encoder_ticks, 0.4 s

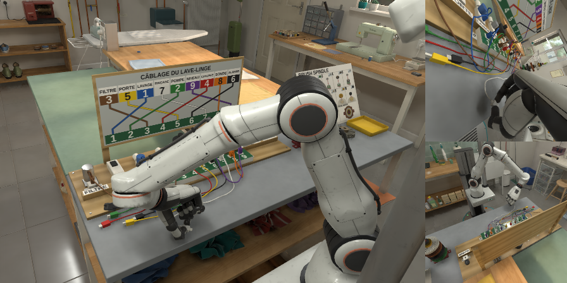R joints -51 23 107 -65 100 76, 410 234 21, -31 -30 -90, 65 -76 3, 2, tips 24 49 154, 26 81 157, 9 64 89, -14 61 79, -31 60 72. Torso joints 401. Base. Camera -167 578 727, 70 -50 -51, -55 -83 6
1471,2314,3266,1313,3184,2909,2,24,49,154,26,81,157,9,64,89,-14,61,79,-31,60,72,401,0,0,2048

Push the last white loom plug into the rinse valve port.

1424,2176,3478,1223,2939,2910,0,25,56,152,27,74,154,9,64,89,-14,61,80,-30,59,73,401,0,0,2048
